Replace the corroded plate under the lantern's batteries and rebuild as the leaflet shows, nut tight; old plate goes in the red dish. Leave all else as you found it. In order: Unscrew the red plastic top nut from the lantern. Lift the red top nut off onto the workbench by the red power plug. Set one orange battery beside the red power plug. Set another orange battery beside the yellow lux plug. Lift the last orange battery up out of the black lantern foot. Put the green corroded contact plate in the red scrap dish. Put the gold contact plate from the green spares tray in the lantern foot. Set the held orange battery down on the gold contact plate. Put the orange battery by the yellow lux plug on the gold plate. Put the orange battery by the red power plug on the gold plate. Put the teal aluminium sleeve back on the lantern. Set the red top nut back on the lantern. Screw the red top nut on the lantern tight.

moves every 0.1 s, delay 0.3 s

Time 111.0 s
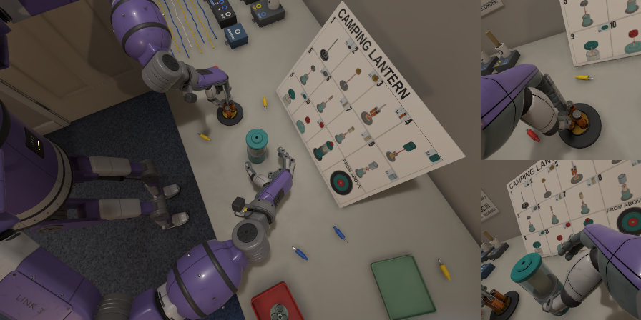C571 R506645296469546583594500535076t515501624i523593625m506592625r490540566e436610209 L476649346515598487431501428002t516465624i516442625m507455563r490457555e412582395

hold
hold
hold
R498500507 L500503500t502484495i503516494m500500501r500500501
R495500513 L500506500t502483494i503517493
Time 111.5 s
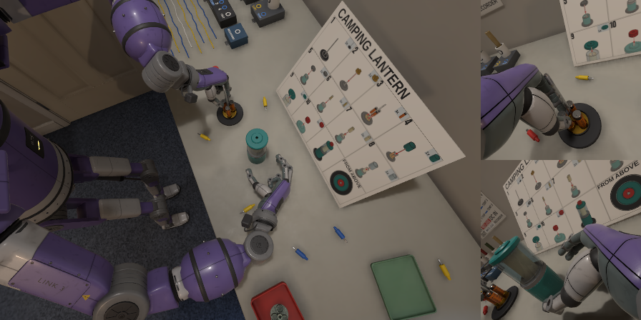C571 R506655296464532588593500538076t515501624i523593625m506592625r490540566e434622220 L476649346515598487431501428002t516465624i516442625m507455563r490457555e412582395

R493500517 L500505500500499500500t501494498i501506498
R493499517e500500501 Lt500501500i499499500m500500499r500500499
R493500516e501499501 Lt500502500i500498500m500500499r500500499
R494500515t500504500i500497500m500497500e500501502 Lt500502500i500498500
R495500511t500510500i500492500m500491500 Lt500502500i500498500
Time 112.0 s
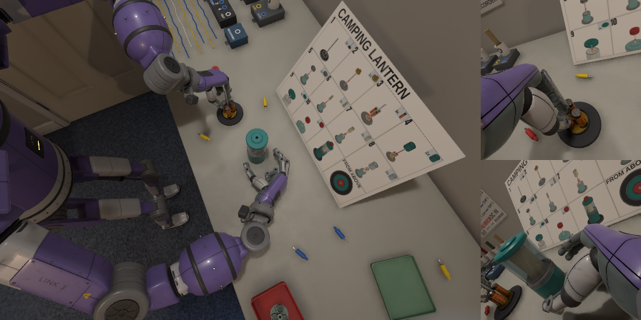C571 R504655301464532588593500538076t515501624i523593625m506592625r490540566e433623220 L476651346515598487432501427003t516466624i516442625m507455563r490457556e412583395

Rt500513500i500488500m500488500 Lt500505500i499495500m500500502r500501502
Rt500513500i500488500m500488500 Lr500501505
Rt500510500i500489500m500490500 L500498500t499503500m500501507r500503506
Rt501508500i500499500m500498500r500500499 L498490501m500502508r500502506e500491502
Rt502525496i499492499m500491497r500500497 L496482505r500501505
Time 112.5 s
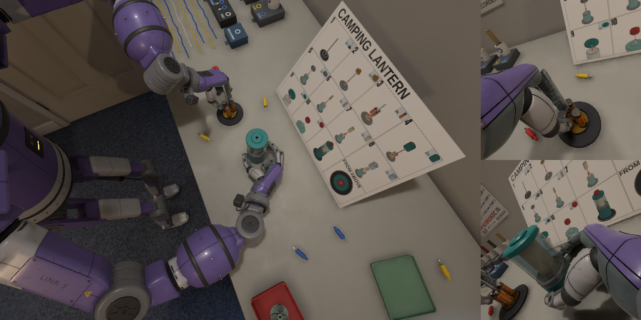C571 R502655306464532588593500538057t515511624i523583625m506583625r490540566e433623221 L476651346515598487432501427009t516470624i515437626m507455563r490458556e412583395

Rt504541488i498484497m500484494 L494483517m499499503r500500504
Rt504542486i498480496m500481493r500500497 L491491529m499500502
R500500501t504544484i498475494m499475492r500500497 L488498540m500500502r500500502e474493527
Rm499475493 L487502545m500500502e470494528
Rt503541486i499477495m499477494r500500497 L489504539m500500502e472497523
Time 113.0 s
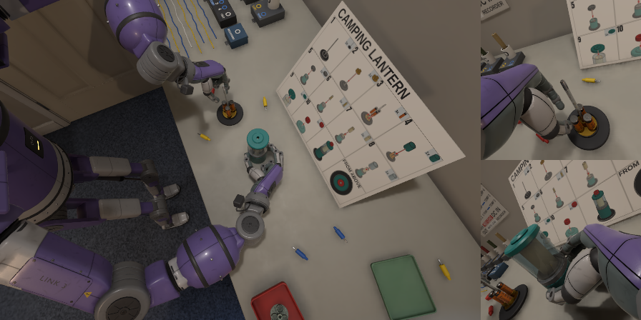C571 R502655306464532588593500538049t515516624i523580625m506580625r490541563e433623221 L474645351515598487432501427012t515472624i515435626m506456571r490460565e410579398

Rt503537489i499481497m500481496r500500497 L492503528e479499516
Rt502532491i499484497m500484496 L496502516e488499508
R500499500t502527494i499487498m500486497r500501497 L498501506
R500494500t501523495i499488498m500488497
R500487501t501521496i499490499m500489498
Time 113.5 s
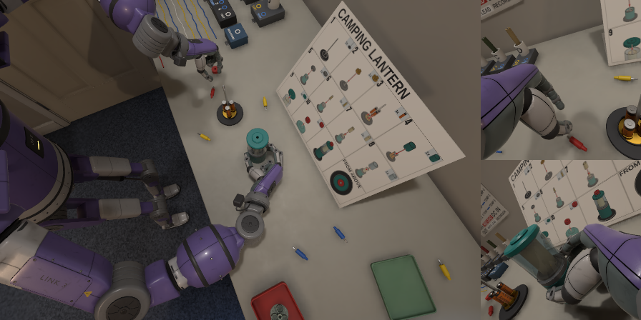C571 R502655306464532588593500538049t515516625i524579625m506579625r490541559e433623221 L469646370515598487432501427012t515472624i515435626m506457574r490460566e396577410

R501479507t501520496r500501499
R501473514t502523496i499489499m500488498
R501469520t503528494i499486498m500485497r500501499
R501466523t503533491i499483497m500483495
R501464525t504535490i499483497m499482495
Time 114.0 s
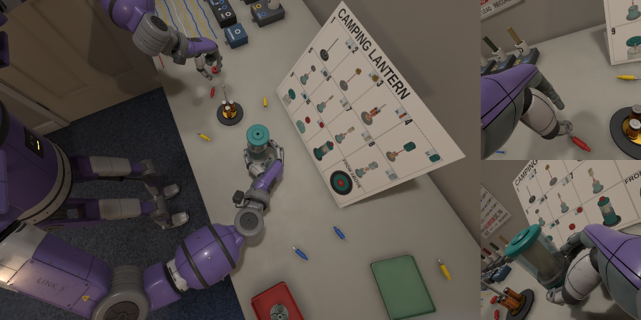C571 R502649308464532588593500538050t514515624i523580625m506580625r490542556e434621219 L469646370515598487432501427012t515472624i515435626m506457574r490460566e395577411

R500464526e518481501
R499465526t504534491m499483495
R496466526
R489469526t503531492i499485498m500484496
R481473526t503529493i499486498m500486496
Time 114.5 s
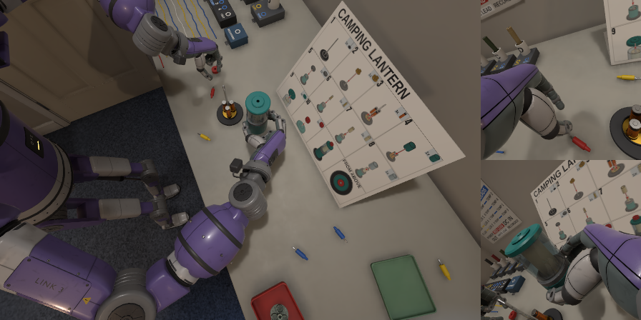C571 R502631321464532588593500538049t515515624i524579625m506579625r490543556e441613219 L469646370515598487432501427012t515472624i515435626m506457574r490460566e395577411

R474478525t502528494i499487498m500486497
R469482524t502526494m500487497
R466487522i499488498
R467490520500499500500t502525495
R475502515t502526495
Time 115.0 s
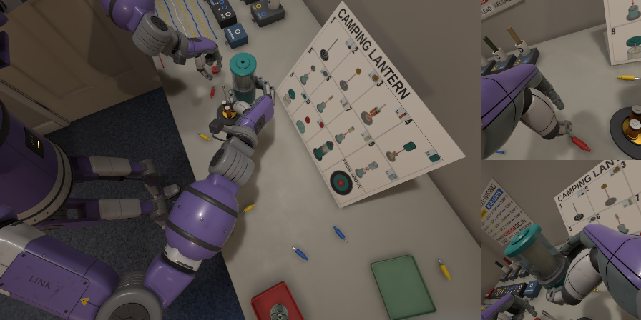C571 R493617335464533588593500538049t515515624i524579625m506579625r490543556e449603220 L469646370515598487432501427012t515472624i515435626m506457574r490460566e395577411

R486515509t503528494i499487498m500486497e495515505
R494525504e496512503
R498527501e496509503
R500527500t503530493i499486498m499485496e497507502
R500522499e498505502
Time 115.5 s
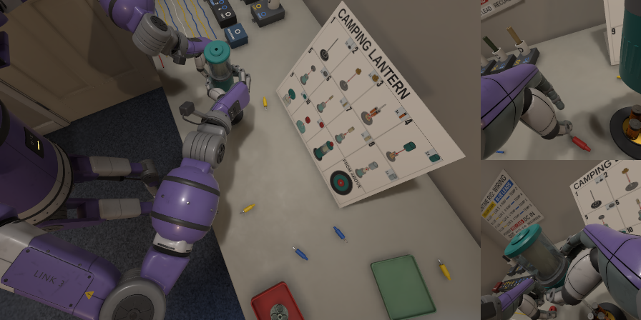C571 R480618343464533587592500539049t515514624i524579625m506579625r490543556e449604221 L469646370515598487432501427012t515472624i515435626m506457574r490460566e395577411

R500514499e499503501
Re500501501
hold
R500500500
hold
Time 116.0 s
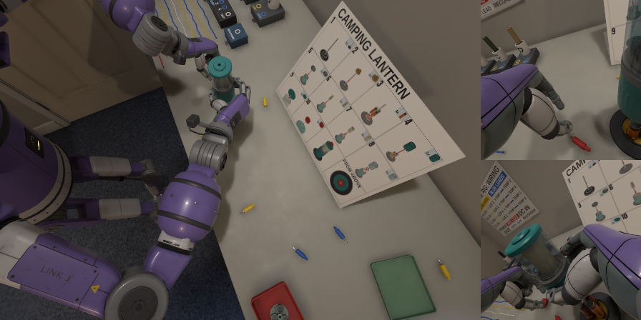C571 R480629343464533587592500539049t515515624i524579625m506579625r490543556e448607223 L469646370515598487432501427012t515472624i515435626m506457574r490460566e395577411

Lt500504501i500494501m500500504
Lt500516502i500481502m499496521
Lt500530501i505468501m498473543
Lt500534499i505468498m498449546
Lt500526497i506478496m501443529
Li505490497m502464508
Lm502481500
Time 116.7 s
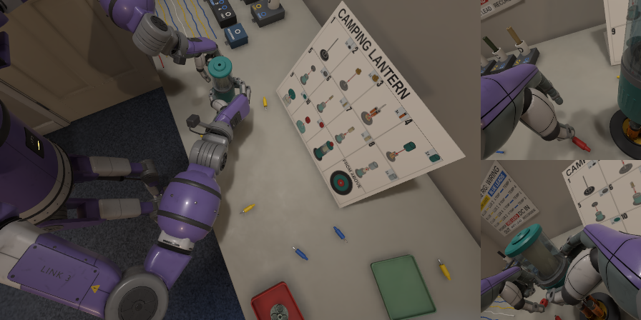C571 R480629343464533587592500539049t515515624i524579625m506579625r490543556e448607223 L469646370515598487432501427036t515486626i516416628m505453596r490460566e395577411

hold
L500499500500499500500t500498501i501500500m500504501
R499499500497501499500 L499498502501496501500t500493501i501505500m500512500
R499499500495501499500 L498497504501491502500t500489501i501509499
R500501499496500499500 L497495507501487502500t500487501m500511500
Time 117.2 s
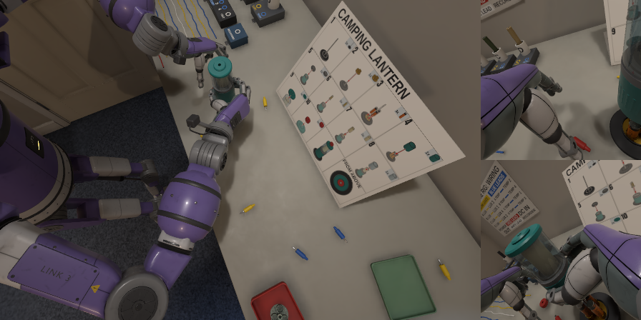C571 R480629343464533587592500539049t515515624i524579625m506579625r490543556e448607223 L469646370515598487432501427096t515512623i523399626m506395625r490460566e395577411

R500503500 L496494509501483503500i500503498m500512500
R500505500 L496493509502482503500i500505499m500512500e510496493
R500505500 L496493510502481504500t500497498i500510500m500512500e511495492
R500504499 L496493510501482504500t500493499i500512500m500512500e509498493
R500504500 L496494510501482504500t500490500i500512500m500505500e509499493
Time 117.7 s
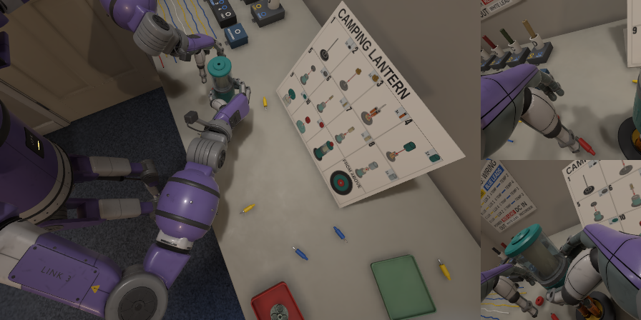C571 R480630343465538586592501538049t515515624i524579625m506579625r490543556e447609223 L468644373514599491446500416073t515497626i524409625m506411626r490460566e398577410

L496494510501482504500t500489500i500511500m500506500e509498493
L496493510501482504500t500489500i500505500
L496493510501481504500t500494500m500501500
L496494509501482504500t501491499i499506499m500506498r500500499
L495494510500482504500t500499500i500503500m500501500r500499500e508493493
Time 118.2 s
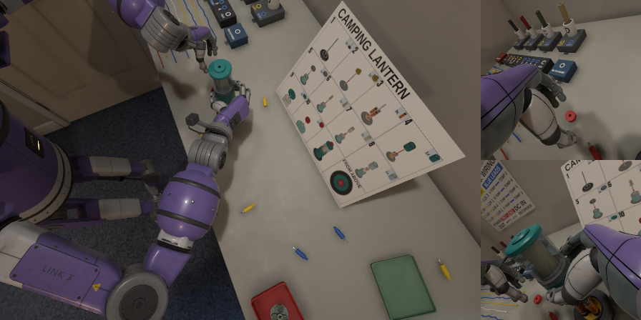C571 R480632343464538586592501538049t515515624i524579625m506579625r490543556e447609223 L465640379509600497477499403048t515488625i524424625m506425626r490460566e402575406

L496494509500482504500t500498500i500501500m500502500r500499500e508487493
L497494509500485503500t500486497i500505499m500505498r500500498e508486493
L498496506500489502500t500499500i500499500m500499500r500501500e506488495
L499497504500494501500e503492497
hold
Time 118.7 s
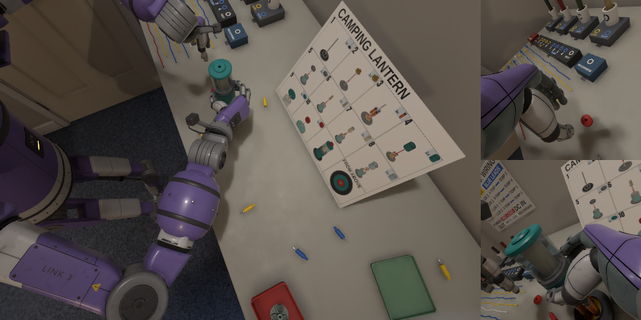C571 R480632343465538586592500538049t515515624i524579625m506579625r490543556e447609223 L463637384502600500511499401035t515479624i524429625m506430625r490459566e406573403

hold
Lm500499500
R500501500 L500501500
R500509500 L502510501
R500517500501500499500 L504522502
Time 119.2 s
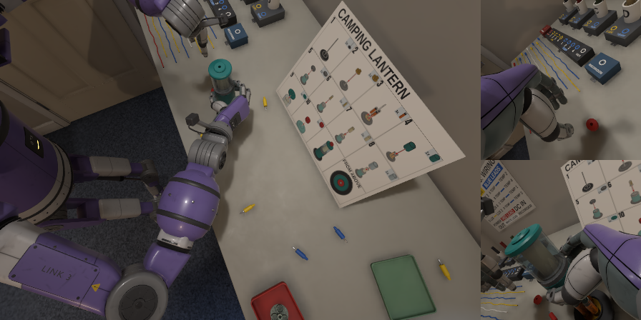C571 R480632343465538586592500538049t515515624i524579625m506579625r490543556e447609223 L462636386500600500521500402034t515478624i524429625m506429625r490460566e407570402

R500523500 L506534502
R500524499 L507540502
R500522499501500499500 L506536502e507517491
R500519500 L505528502
R500515500 L503515501
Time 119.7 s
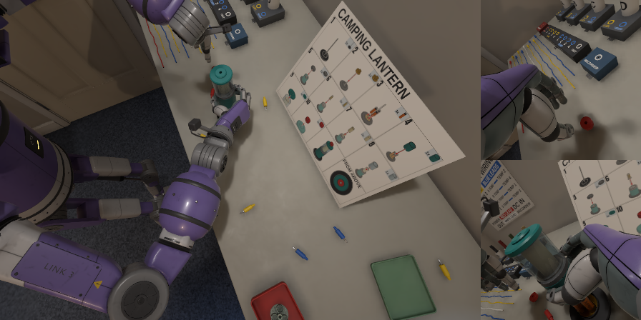C571 R480638343465537586592499538049t515515624i524579625m506579625r490543556e447610224 L464644386500600500521500402035t515478624i524429625m506429625r490460566e409574400

R500510500
R500505500
hold
hold
hold
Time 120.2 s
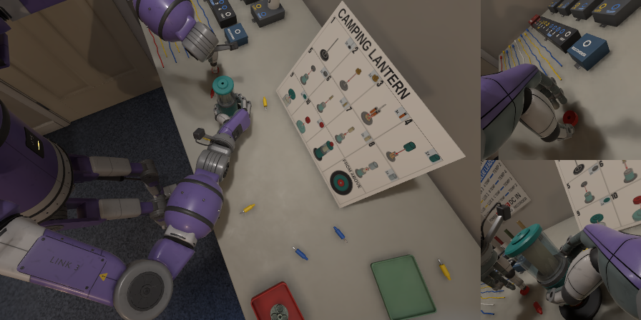C571 R480647343465537586592498538049t515515624i524579625m506579625r490543556e448611226 L466656387500600500521500402035t515478624i524429625m506429625r490460566e411580397

R500506500499500501500 L500505501
R500511499498500502500 L500511501
R500513500 L500514501
R500511500 L500512500t500497500i500502500m500502500
L500508500t500495500i500504500m500505500
R500503499 L500504500i500504500
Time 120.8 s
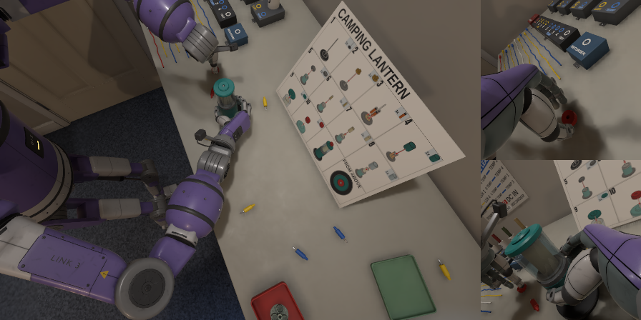C571 R480650343464538586592500538049t515515624i524579625m506579625r490543556e448610227 L466658387500600500521500402035t515478624i524429625m506429625r490460566e411582397

Lt500496500i500504500m500505500
L500501500t500496500i500504500m500505500
Li500504500
R500502500 Lt500491498i500504499m500504498r500499499
Lt501481494i499508497m500508496r500500497
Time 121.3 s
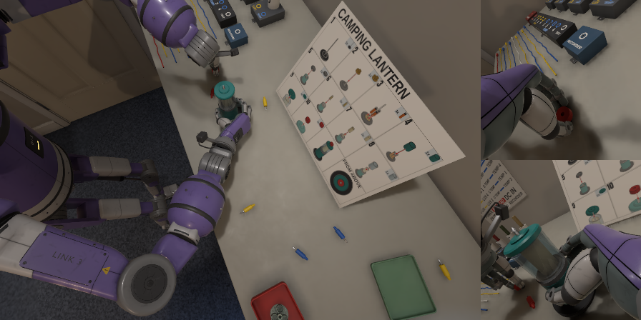C571 R480653343465537586592500538049t516514624i524579625m506579625r490543556e449610228 L466662388500600500521500402025t515473624i524433625m506434625r490460566e411584396

L500499500t502480493i499508497m500509496
L500494500t501482494i499508498r500500497
L501488500501499500500t501484495r500500497
L501489500501495500500t501485496
L500494500500491500500t501486496m499508497r500500497
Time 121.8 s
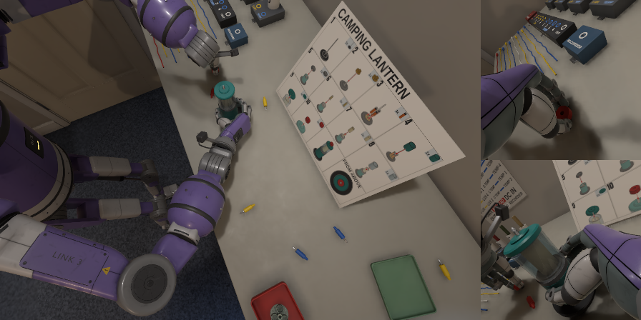C571 R480653343465537586592500538049t516514624i524579625m506579625r490543556e449610228 L466662387500600500521500402018t516469624i524436625m506436625r490460564e411584396

L500498501500487501500t501487496i499507498r500499497
L500499500500484500500t501488496i499505498m500506498
L500500499500484500500t501489497i499505499r500499498e507502491
L500500500500485500500t501490497m500505498r500499498
L501500500500487500500i499505499
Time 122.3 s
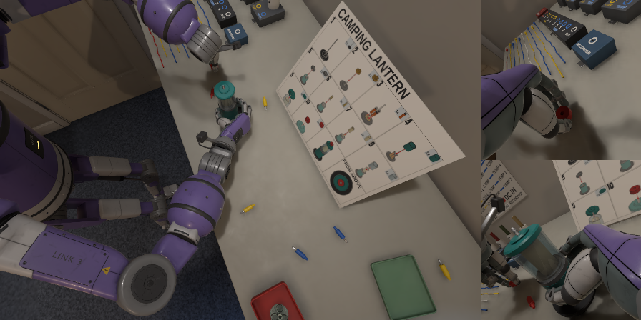C571 R480653343465537586592500538049t516514624i524579625m506579625r490543556e449610228 L466658388500600500533500406018t515469624i524436625m506437625r490460559e412583395

L500501500500490500500r500499499
L500500500t501491498r500499499
Li499504499m500505499
hold
hold
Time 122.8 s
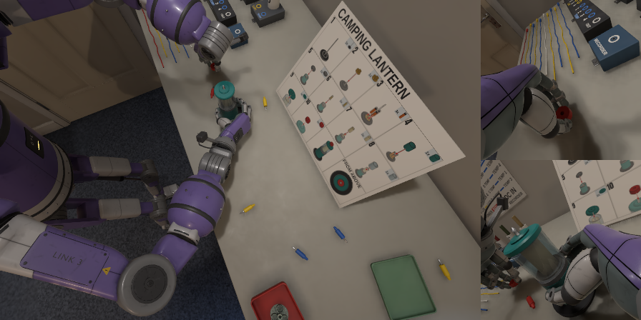C571 R480653343465537586592500538049t516514624i524579625m506579625r490543556e449610228 L466658387500600500556500417019t516470624i524436625m506436625r490458556e415585391

L506490495t500491498m500504498
L513479489t500492498
L519469484
L522463480t500493498
Rt501530493i498486498m500486497 L523459478
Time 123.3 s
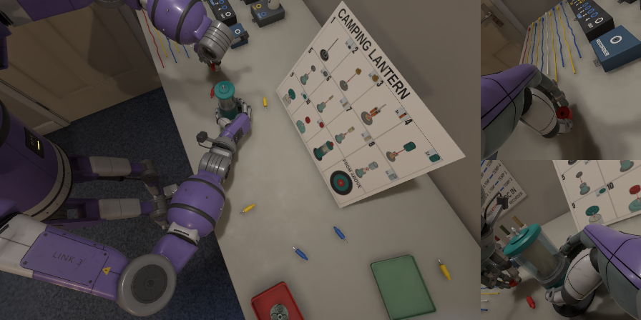C571 R480653343465537586592500538049t516514624i524579625m506579625r490543556e449610228 L467657387500600500556500417019t516470624i524436625m506437625r490457556e415584390

L523458476e517478471
L520462472e516475468
L516465467t500491498m500504499e514475466
L509470460e510479469
L502475455e508482472
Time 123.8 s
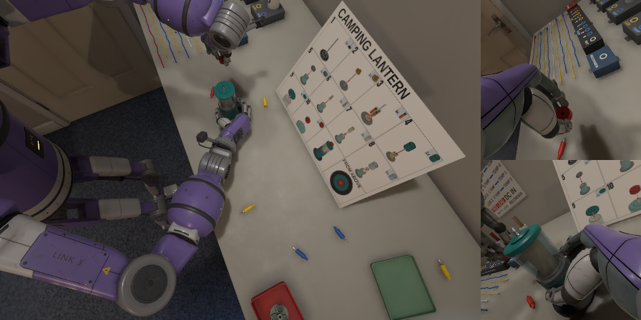C571 R480653343465537586592500538049t516514624i524579625m507579625r490543556e449610228 L478637376500600500556500417019t515470624i524436625m506437625r490457556e423576379

L496483452e506485474
L493487455e505485475
L494497466e503493481
L496505478t501493498i499503499
L499506491
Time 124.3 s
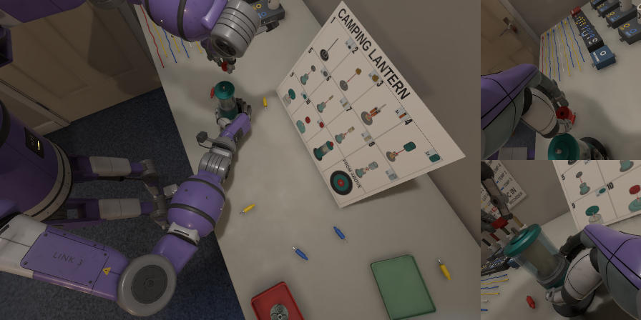C571 R480653343465537586592500538049t516514624i524579625m507579625r490543556e449610228 L481622355500600501556500417019t515470624i524436625m506436625r490457556e428565363

L500503497
hold
Lt501492498i500504499
Lt501491498
L501500500
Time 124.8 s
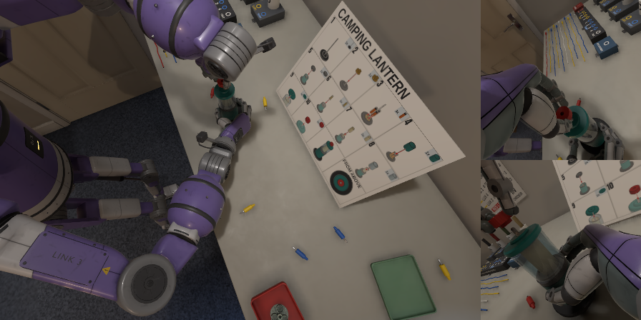C571 R480653343465537586592500538049t516514624i524579625m507579625r490543556e449610228 L479623344500600501556500417019t515470624i523436625m506436625r490457556e429564357

hold
L501502500
L501503500
L501504500
Rt500530493 L500505500
L500507501t500493498
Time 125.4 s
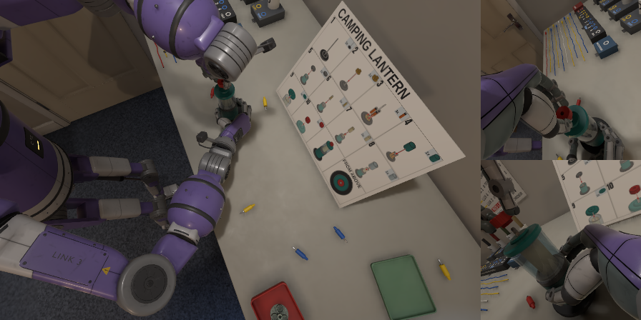C571 R480653343465537586592500538049t516514624i524579625m507579625r490543556e449610228 L479623344500600500556500417019t516470624i524436625m506436625r490457556e429564357

L500507501e500508502
hold
L500502500
hold
hold
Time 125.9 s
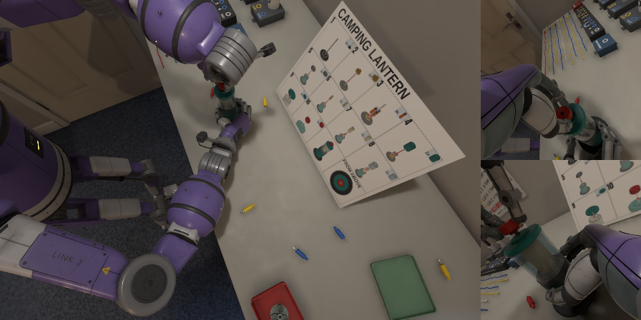C571 R480653343465537586592500538049t516514624i524579625m507579625r490543556e449610228 L479626344500600500556500417019t516470624i524436625m506436625r490457556e429566357

Lt501490497m500505498
L500502500499504500500t501488497i499505499
L501503500499524500500t501487496i499506498m500506497e497500519
L501502501500546500500t501486496i499507498e493500535
L501502501500558500500m500507498
L501501500500560500500t501485496i499507498m500507498
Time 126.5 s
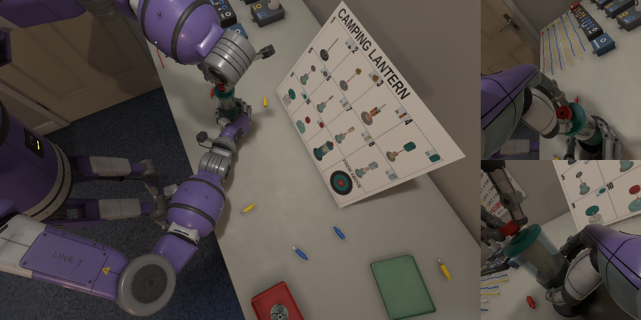C571 R480653343465537586592500538049t516514624i524579625m507579625r490543556e449610228 L479626344500600500551500414019t516470624i524436625m506437625r490457556e429567357

L501501500500561500500t501484495
L501502500500561500500e477487546
L500502500500561500500t501485495
L500502500500561500500e470493545
L501502500499561501500t501486496
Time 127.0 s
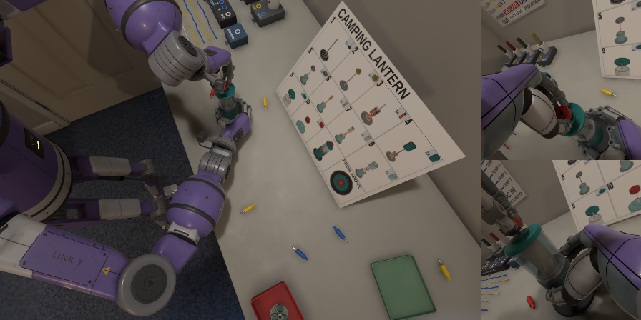C571 R480653343465537586592500538049t515515624i524579625m507579625r490543556e449610228 L479626344500600500451500413018t515469624i524437625m506437625r490457556e423563378

L501502500499560501500e470500535
L501501500499553500500
L500501500499545499500
L500502500499541500500
L501501500499540500500t502486496i499505499m500506498
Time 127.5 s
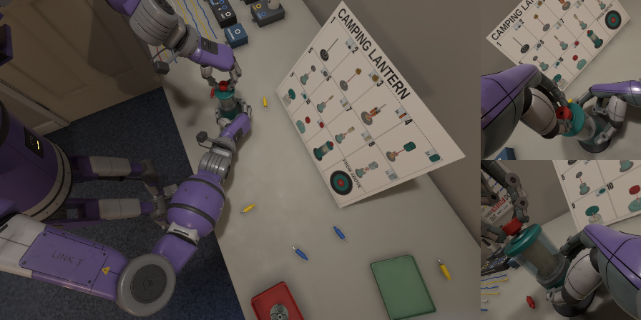C571 R480653343465538586592500538049t515515624i524579625m507579625r490543556e449610228 L479626344499600501400499503018t515470624i524437625m506437625r490457556e409560399

L501501500499537500500
L501501499499537500500m500505498e503532500
L501501499499541500500t501487496e509546493
L500502500500547501500
L500502499499542501500t500493498i500503499m500502499
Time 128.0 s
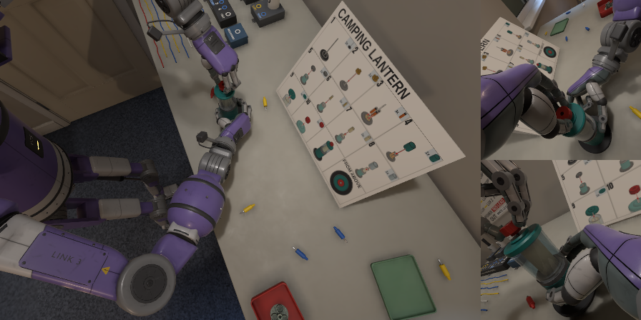C571 R480653343465537586592500538049t515515624i524579625m507579625r490543556e449610228 L479626344500600501427500568018t516470624i523437625m506437625r490457556e404563404

L500501499499524500500t500499500i500501500m500501500
L500502499500509500500t500501500i500499500m500499500
Lt500501500i500498500m500498500
Lt499501500i500497500m500497500
Lt500502500i500497500m500497500
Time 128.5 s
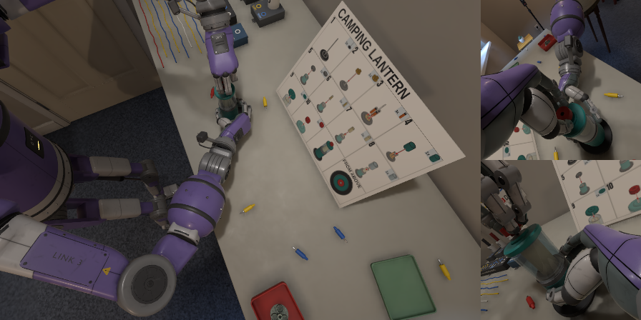C571 R480653343465537586592500538049t515515624i524579625m507579625r490543556e449610228 L480626344501600500480500598020t517472624i524437625m506437625r490457556e410578398

L500500500t500503500i500496500m500496500
L500500500500493500500t500503500
L500500501500475500500m500497500r500501502
L500500501500459500500t499500500i500499500r500501505
L500499501500454500500t499500500r500501505
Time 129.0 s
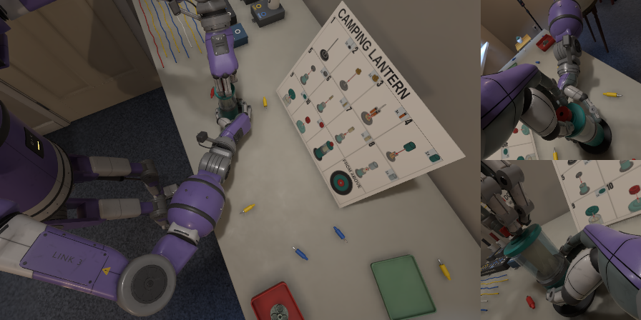C571 R480653343465537586592500538049t515515624i524579625m507579625r490543556e449610228 L480627344500600500479500598028t516475624i524432625m506433625r490457556e411578397

L500499500499456500500i500499500m500499501r500501506
L500500499499458499500r500501505e494490506
L500500499500457500500r500501505
L501500500500456500500
L501500500500454500500
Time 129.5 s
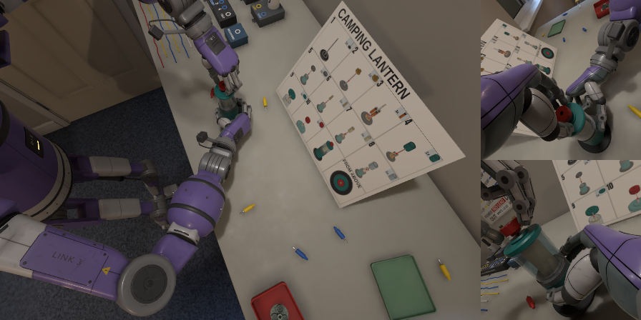C571 R480653343465537586592500538049t515515624i524579625m507579625r490543556e449610228 L479627344499600501420499560031t515476624i524431625m506430625r490459562e404572405

L500501500500448500500
L501500499500441500500
L501500500501439500500e533502460
L501500500501438500500
L500500500501439500500e530498451
